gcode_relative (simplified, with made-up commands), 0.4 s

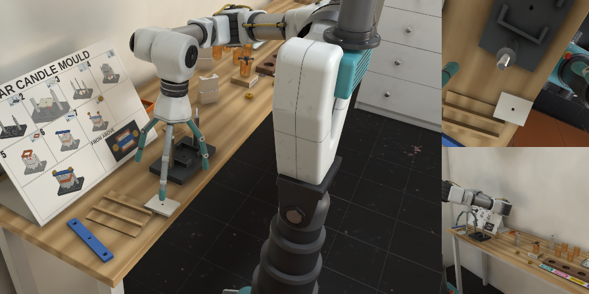R 322 35 64, -2 14 -99, -100 6 3, 175, tips 0 -96 200, 83 48 200, -83 48 200. Base. Camera -131 678 718, 36 -72 -59, -87 -49 6

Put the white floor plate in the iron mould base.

G91 G1 X1.5 Y33.6 Z-12.7 A0.7 B-1.0 C5.7 S174.9
